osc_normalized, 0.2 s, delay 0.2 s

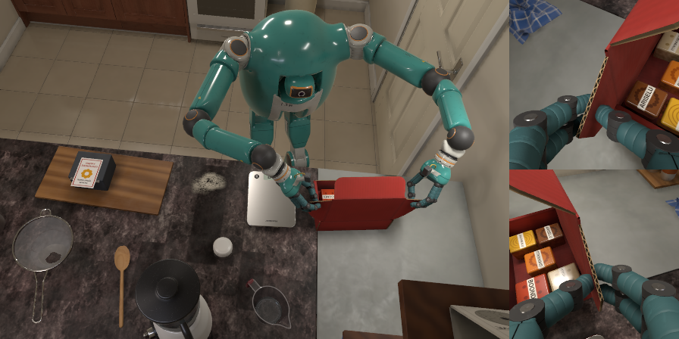R 642 -84 192, 40 64 -66, 86 -51 3, 0, tips 0 -8 145, 12 6 146, -12 9 147. L 687 227 189, 42 -48 -77, -89 -37 -25, 0, tips 0 9 145, 12 -5 146, -12 -9 147. Base. Camera 1173 -420 1317, -51 13 -85, 19 98 4

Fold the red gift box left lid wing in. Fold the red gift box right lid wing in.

[-0.045, 0.021, -0.006, 0.008, 0.005, -0.127, 1.00, 0.000, 0.000, 0.000, 0.000, 0.000, 0.000, 0.000, 0.000, 0.000, -0.048, -0.004, -0.008, -0.034, 0.020, 0.111, 1.00, 0.000, 0.000, 0.000, 0.000, 0.000, 0.000, 0.000, 0.000, 0.000, 0.000, 0.000, 0.000]
